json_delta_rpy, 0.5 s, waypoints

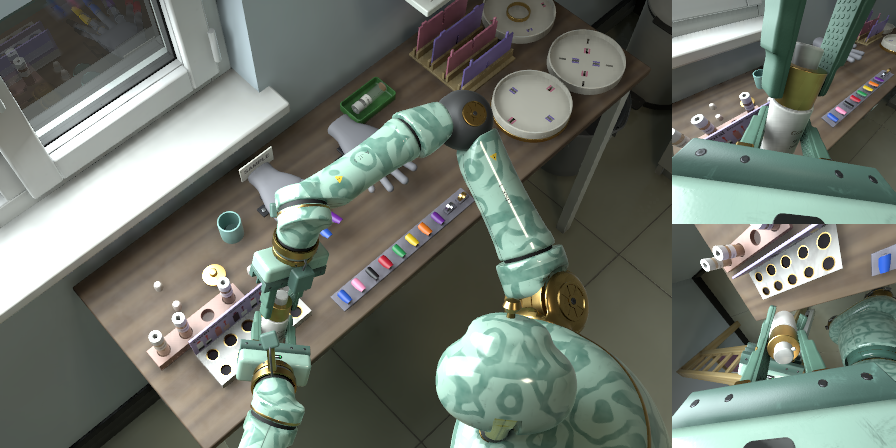R 555 -117 944, 11 40 -91, -60 -71 -38, 38. L 569 -108 884, 39 -81 -43, -92 -31 -25, 41. Base. Camera 247 329 2164, 20 -44 -88, -94 -34 -4

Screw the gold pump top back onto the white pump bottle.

{"right": {"position": {"x": 0.0, "y": -1.3, "z": -0.7}, "rotation": {"roll": -5.6, "pitch": 23.7, "yaw": -58.6}, "grip": 0.00}, "left": {"position": {"x": 4.0, "y": 2.7, "z": 2.8}, "rotation": {"roll": -2.9, "pitch": -7.2, "yaw": 16.1}, "grip": 0.28}}
